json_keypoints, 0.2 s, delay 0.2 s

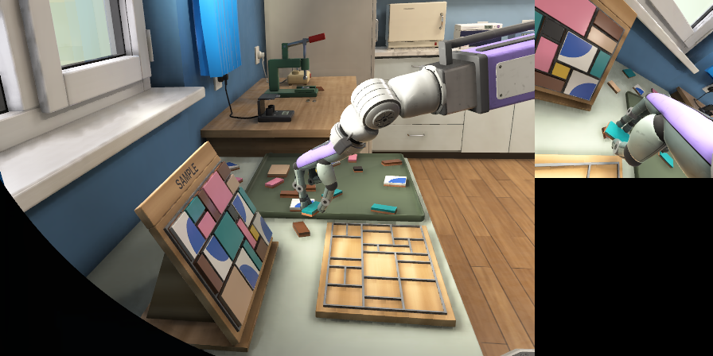R 650 86 850, 1 -2 -100, 85 -52 2, 18, tips 15 30 122, 23 63 123, 7 63 123, -8 28 65, -17 31 57. Base. Camera 654 938 1205, 9 -94 -33, -100 -8 -4
{"arm": {"points": [649.0, 88.3, 969.6, 634.0, 96.4, 849.2, 666.8, 76.4, 849.9], "thumb": [15.1, 29.8, 122.1], "index": [23.5, 63.1, 122.9], "middle": [6.8, 63.3, 123.3], "ring": [-7.8, 28.2, 65.0], "little": [-16.9, 30.7, 57.0]}, "base": [0.0, 0.0, 0.000]}

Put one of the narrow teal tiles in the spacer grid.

{"arm": {"points": [625.8, 207.8, 960.1, 615.6, 209.9, 839.9, 638.9, 204.4, 840.3], "thumb": [16.8, 42.9, 118.1], "index": [22.6, 56.9, 122.0], "middle": [6.3, 56.9, 121.1], "ring": [-8.0, 28.2, 63.6], "little": [-16.3, 30.9, 57.7]}}
